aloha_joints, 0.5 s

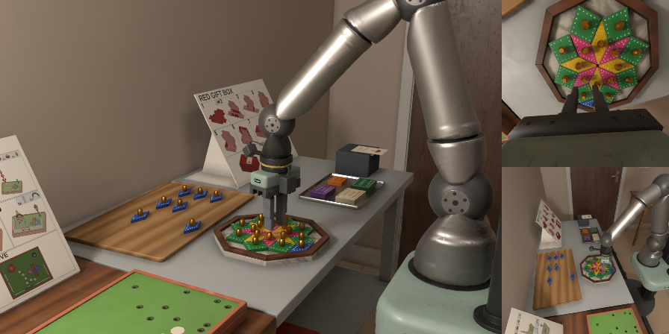R joints 0 12 9 129 -3 40 28, 405 53 66, 0 0 -100, -28 -96 0, 26. Torso joints 408. Camera -93 1085 526, 46 -84 -28, -88 -48 1
[0.003, 0.201, 0.161, 2.255, -0.054, 0.693, 0.480, 0.23, 0.408]

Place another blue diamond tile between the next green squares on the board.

[0.016, 0.447, 0.164, 1.872, -0.105, 0.827, 0.325, 0.23, 0.408]
